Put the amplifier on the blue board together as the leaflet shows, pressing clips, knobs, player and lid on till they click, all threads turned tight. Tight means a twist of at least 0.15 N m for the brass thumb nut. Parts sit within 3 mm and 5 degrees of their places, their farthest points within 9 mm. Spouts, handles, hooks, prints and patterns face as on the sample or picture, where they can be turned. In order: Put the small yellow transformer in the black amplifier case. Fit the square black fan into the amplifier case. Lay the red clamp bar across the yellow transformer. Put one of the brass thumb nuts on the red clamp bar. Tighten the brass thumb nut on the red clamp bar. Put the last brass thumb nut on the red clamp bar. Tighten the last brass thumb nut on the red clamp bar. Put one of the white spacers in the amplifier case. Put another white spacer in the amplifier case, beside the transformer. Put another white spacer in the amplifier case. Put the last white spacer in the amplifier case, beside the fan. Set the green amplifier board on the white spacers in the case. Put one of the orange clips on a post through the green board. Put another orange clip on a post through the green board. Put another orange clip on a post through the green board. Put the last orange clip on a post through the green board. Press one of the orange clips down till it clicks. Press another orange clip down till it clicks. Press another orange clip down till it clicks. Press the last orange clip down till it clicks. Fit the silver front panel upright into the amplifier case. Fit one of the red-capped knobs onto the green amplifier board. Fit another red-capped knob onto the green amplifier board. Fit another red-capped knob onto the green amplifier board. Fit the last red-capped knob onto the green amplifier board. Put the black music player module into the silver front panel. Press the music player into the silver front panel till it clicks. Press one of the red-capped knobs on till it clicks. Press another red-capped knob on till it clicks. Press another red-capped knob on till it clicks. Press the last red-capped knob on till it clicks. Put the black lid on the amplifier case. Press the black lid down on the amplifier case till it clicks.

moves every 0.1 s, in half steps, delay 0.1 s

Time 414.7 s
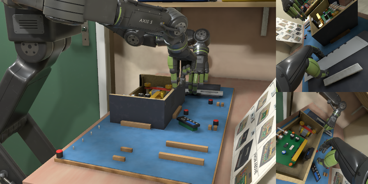C516 R529560483500600500542500591024t515528624i524566626m507566625r490540566l479539560e460496420 L557582550501600500528500596048t515487624i524425626m506422626r490460566l478461559e496531596

Lt500493499i500503499m500503498r500500499l501500499
Lt500490499i499505499m500505498r500500497l501500497
hold
Lr500500497l501500497
Lr500500497
Lt501491499i500506499m500504499l500500498
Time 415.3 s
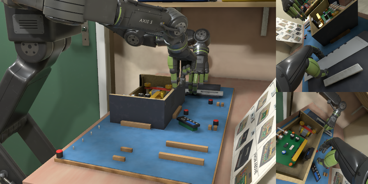C516 R529560483500600500542500591024t515528624i524566626m507566625r490540566l479539560e460496420 L557582550501600500528500596043t515484624i523426625m506425624r490460562l479461556e496531596

Lm500503500r500500497l500500498
L496504501
L494502497r500499497l500499498
L493502491
L490500486t500493500m500501500l500499499
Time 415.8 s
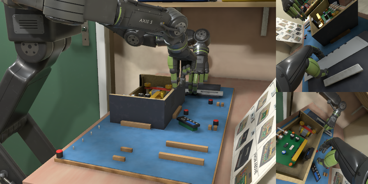C516 R529560483500600500542500591024t515528624i524566626m507566625r490540566l479539560e460496420 L556582550501600500528500596042t515484624i524427625m507427625r490460558l479460553e496532595

L489500480i499504500r500498499l500499500
L489500478
L491502479
L490502482
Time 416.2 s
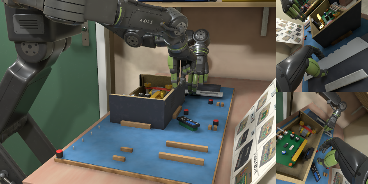C516 R529560483500600500542500591024t515528624i524566626m507566625r490540566l479539560e460496420 L555582546501600500528500596042t514484625i523427626m507427625r490458557l478459552e495532594

L492502485t502492499i500503499r500500501
L493502489t502493499
L495502493
Lt501492499
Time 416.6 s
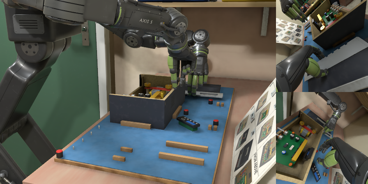C516 R529560483500600500542500591024t515528624i524566626m507566625r490540566l479539560e460496420 L555582543500600500528500596043t515485624i524427625m507427625r490458558l478459553e495533593

hold
hold
Lt501493500
Lt500497500i500502500
Lt500501500i500499500m500499500
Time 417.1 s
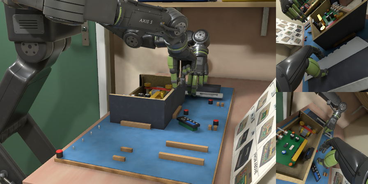C516 R529560482500600500542500591024t515528624i524566626m507566625r490540566l479539560e460496420 L554582543500600500528500596043t515485624i524426625m507426625r490458558l478459553e495533593

Lt500503500i500498500m500498500
Lt500502500m500498500
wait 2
L496500501t500501500
L496496501
L495492503t500501500
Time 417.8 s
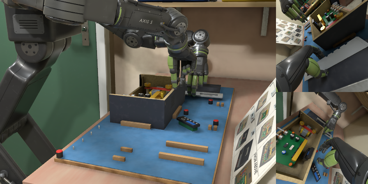C516 R529560483500600500542500591024t515528624i524566626m507566625r490540566l479539560e460496420 L554582543500600500528500596047t515486624i524425625m507424625r490458558l478459553e495533593

L493486503t500497500i500502500m500502500r500502506l500502505
L489488509t500494500i500504500m500504500r500502508l501502507
L484492516m500504500
L481496522500502500500t500495500
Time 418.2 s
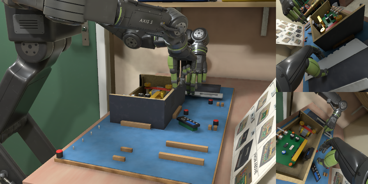C516 R529560482500600500542500591024t515528624i524566626m507566625r490540566l479539560e460496420 L552580544500600500528500596039t515482624i524428625m507427625r490460565l479461559e494535595

L479496521t500498500i500501500
L481498518t500494499i500503499m500502499r500500498l500500499
L488498512t500499500i500501500m499500500r499500500l500500501
L493498507t500496500i500502500m500502500r499500500l500500499
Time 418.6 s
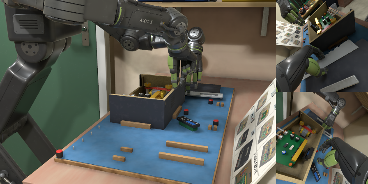C516 R529560483500600500542500591024t515528624i524566626m507566625r490540566l479539560e460496420 L549580548501600500529500596032t515477624i524430625m506429624r490460565l479461559e491538599

Lt500501501i500498501m500499501r500500501l500500501
Li500498500
Lt500501500
hold
L496498499
L496500497
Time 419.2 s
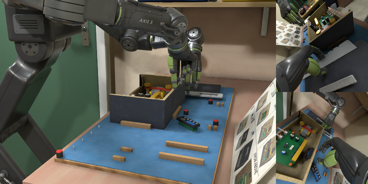C516 R529560483500600500542500591024t515528624i524566626m507566625r490540566l479539560e460496420 L549580548500600500529500596034t515478624i524429625m506428625r490460566l479461560e491538600

L496504497
L496506497
L498506498
L498506500
